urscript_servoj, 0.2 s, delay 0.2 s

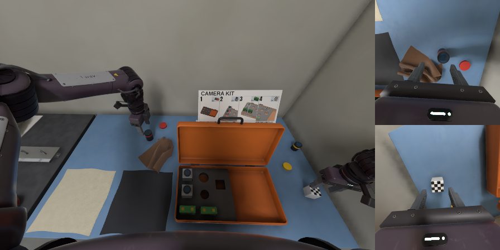R joints 95 103 -109 101 -76 -4 103, 300 -544 88, 0 0 -100, 26 97 0, 55. L joints 105 28 -126 74 -65 20 36, 583 219 126, 0 0 -100, 98 -18 0, 66. Torso joints 803. Base. Head 0 49. Camera 134 -3 661, 66 0 -75, 0 -100 0
servoj([1.6626, 1.8040, -1.9079, 1.7692, -1.3298, -0.0693, 1.7930]) # right
rq_move(126) # right
servoj([1.8259, 0.4821, -2.1965, 1.2857, -1.1371, 0.3554, 0.6318]) # left
rq_move(103) # left
set_torso([0.803])
set_base([0.000, 0.000, 0.0000])
set_head([-0.0011, 0.8504])

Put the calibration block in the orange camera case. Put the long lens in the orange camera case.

servoj([1.6532, 1.8018, -1.9193, 1.7660, -1.3085, -0.0699, 1.7908]) # right
servoj([1.7619, 0.4208, -2.2127, 1.1560, -1.1047, 0.3762, 0.5917]) # left
set_base([0.000, 0.000, 0.0002])
set_head([0.0004, 0.8519])
